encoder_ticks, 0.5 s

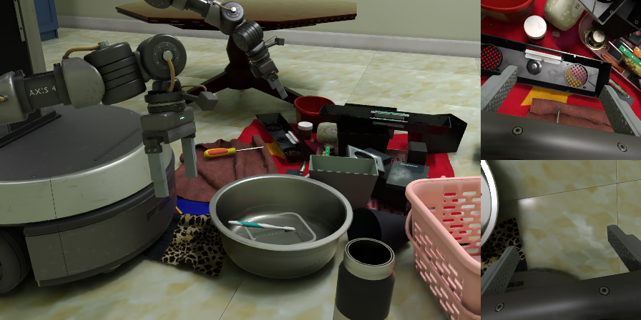R joints 5 13 -34 108 -8 -104 42, 403 -177 285, 17 -20 -97, -1 -98 20, 110. L joints -11 44 3 75 -28 -34 67, 404 634 215, 44 24 -87, 49 -87 0, 103. Torso joints 324. Camera 712 -818 656, -26 86 -43, 96 29 0
2101,2191,1660,3281,1958,870,2523,110,1927,2552,2078,2905,1729,1666,2812,103,324

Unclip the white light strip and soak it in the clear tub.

2100,2188,1665,3285,1952,866,2523,110,1923,2556,2080,2913,1726,1662,2819,103,274
